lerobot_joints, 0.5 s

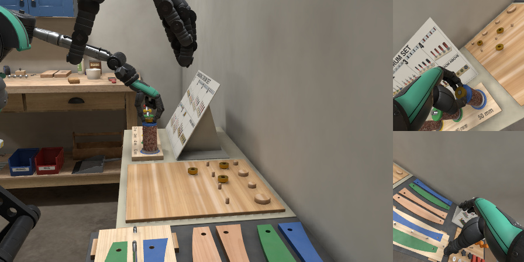R joints 108 88 -66 113 -91 91 -155, 417 -384 414, 0 0 -100, 100 0 0, 96, tips 15 -12 123, 21 106 124, 4 106 125, -13 107 122, -28 104 102. L joints 51 102 -64 111 83 -35 15, 429 470 131, -1 0 -100, -100 2 1, 23, tips 18 -28 124, 23 -67 125, 5 -65 124, -10 -40 59, -21 -40 53. Torso joints 288. Base. Camera 439 -808 445, 12 95 -27, 99 -12 1
{"right_j1.pos": 107.9, "right_j2.pos": 87.6, "right_j3.pos": -65.8, "right_j4.pos": 113.0, "right_j5.pos": -90.7, "right_j6.pos": 90.9, "right_j7.pos": -154.9, "right_grip.pos": 100, "right_thumb_x.pos": 15.0, "right_thumb_y.pos": -12.0, "right_thumb_z.pos": 123.1, "right_index_x.pos": 21.1, "right_index_y.pos": 105.6, "right_index_z.pos": 124.2, "right_middle_x.pos": 4.0, "right_middle_y.pos": 106.2, "right_middle_z.pos": 125.3, "right_ring_x.pos": -12.5, "right_ring_y.pos": 106.7, "right_ring_z.pos": 121.6, "right_little_x.pos": -28.1, "right_little_y.pos": 104.4, "right_little_z.pos": 102.2, "left_j1.pos": 51.0, "left_j2.pos": 102.3, "left_j3.pos": -64.4, "left_j4.pos": 110.7, "left_j5.pos": 82.7, "left_j6.pos": -35.0, "left_j7.pos": 14.7, "left_grip.pos": 24, "left_thumb_x.pos": 17.6, "left_thumb_y.pos": -28.1, "left_thumb_z.pos": 123.7, "left_index_x.pos": 23.1, "left_index_y.pos": -66.5, "left_index_z.pos": 124.7, "left_middle_x.pos": 4.9, "left_middle_y.pos": -65.4, "left_middle_z.pos": 123.7, "left_ring_x.pos": -9.5, "left_ring_y.pos": -40.1, "left_ring_z.pos": 58.9, "left_little_x.pos": -21.2, "left_little_y.pos": -40.2, "left_little_z.pos": 53.2, "t1.pos": 288.0, "forward.pos": 0.0, "left.pos": 0.0, "turn_left.pos": 0.0}

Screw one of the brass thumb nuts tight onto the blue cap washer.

{"right_j1.pos": 107.9, "right_j2.pos": 87.6, "right_j3.pos": -65.8, "right_j4.pos": 112.9, "right_j5.pos": -90.7, "right_j6.pos": 90.8, "right_j7.pos": -155.0, "right_grip.pos": 100, "right_thumb_x.pos": 14.9, "right_thumb_y.pos": -11.9, "right_thumb_z.pos": 123.1, "right_index_x.pos": 21.1, "right_index_y.pos": 105.6, "right_index_z.pos": 124.2, "right_middle_x.pos": 3.9, "right_middle_y.pos": 106.2, "right_middle_z.pos": 125.3, "right_ring_x.pos": -12.6, "right_ring_y.pos": 106.7, "right_ring_z.pos": 121.6, "right_little_x.pos": -28.2, "right_little_y.pos": 104.3, "right_little_z.pos": 102.2, "left_j1.pos": 53.5, "left_j2.pos": 99.7, "left_j3.pos": -65.7, "left_j4.pos": 103.1, "left_j5.pos": 108.1, "left_j6.pos": -38.3, "left_j7.pos": -25.4, "left_grip.pos": 9, "left_thumb_x.pos": 16.0, "left_thumb_y.pos": -55.0, "left_thumb_z.pos": 113.7, "left_index_x.pos": 21.7, "left_index_y.pos": -53.9, "left_index_z.pos": 120.7, "left_middle_x.pos": 5.2, "left_middle_y.pos": -55.0, "left_middle_z.pos": 119.3, "left_ring_x.pos": -10.0, "left_ring_y.pos": -41.1, "left_ring_z.pos": 57.1, "left_little_x.pos": -21.4, "left_little_y.pos": -41.6, "left_little_z.pos": 50.7, "t1.pos": 288.0, "forward.pos": 0.0, "left.pos": -0.1, "turn_left.pos": 0.0}
